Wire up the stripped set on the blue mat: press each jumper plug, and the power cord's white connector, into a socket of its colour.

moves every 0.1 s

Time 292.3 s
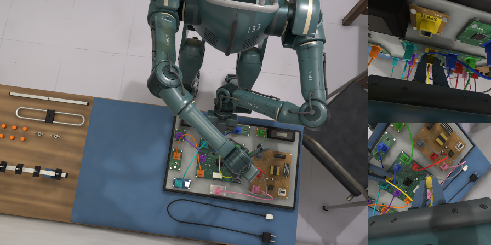C578 R547809273527596498569479431013e482750330 L526845298487569428599501484013e596775310

hold
L500499500500500500513
hold
hold
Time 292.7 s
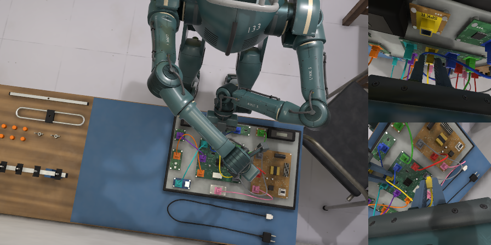C578 R547809273527596498569479431013e482750330 L526844298487569428599501484021e596775310

hold
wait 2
L500499501
L501491508
Re500500500 L503481516e499488500
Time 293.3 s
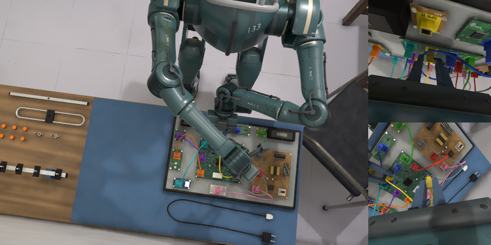C578 R547809273527596498569479431013e482750330 L526843299487569428599501484026e596774310

L504471525501500500500e500484500
L504465531502501501500e500481501
L505462533507502501500e507478502
L506462533513504500500e514476504
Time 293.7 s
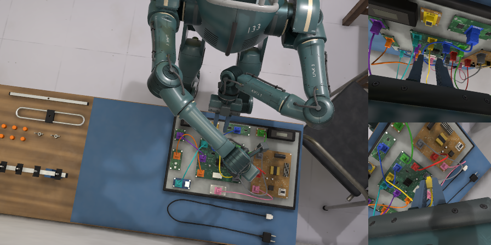C578 R546809273527596498569479431013e482750330 L528829311485572432598503482026e597766310

L505466529516506498500
L504472525517508495500
L504476522517509494500
L504478520516510494500
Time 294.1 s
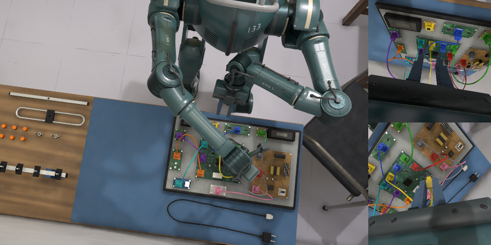C578 R547809273527596498569479431013e482750330 L530817322484586452596503473026e605759312

L504478518516511493500
R499500501499499501500 L504477518515512493500
R496500509496498502500 L505475519513513493500
R492501520493496504500 L507472520511515494500
